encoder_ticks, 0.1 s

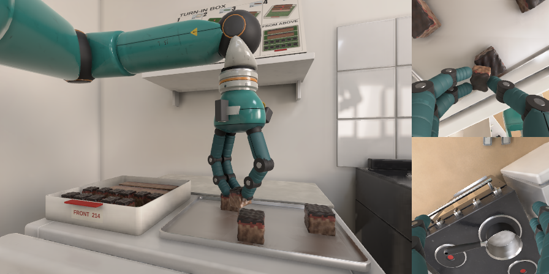R joints 133 76 -61 106 125 -115 -19, 389 -204 1169, 0 0 -100, 0 100 0, 126, tips 0 -75 146, 12 74 147, -12 74 147. L joints 96 86 -61 124 -80 90 -36, 420 256 929, 1 -1 -100, -13 -99 0, 18, tips 0 17 145, 12 -19 146, -12 -18 146. Torso joints 406. Base. Head 46 0. Camera 161 65 1007, 70 72 0, 72 -70 0
3563,2918,1357,3251,3475,738,1828,126,0,-75,146,12,74,147,-12,74,147,3144,3028,1352,3459,1136,3071,1640,18,0,17,145,12,-19,146,-12,-18,146,406,0,0,2048,2570,2048

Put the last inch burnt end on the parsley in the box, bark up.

3563,2918,1357,3251,3475,738,1828,126,0,-75,146,12,74,147,-12,74,147,3081,3172,1381,3514,1170,3031,1319,14,0,16,144,12,-17,145,-12,-17,146,406,0,0,2048,2570,2049
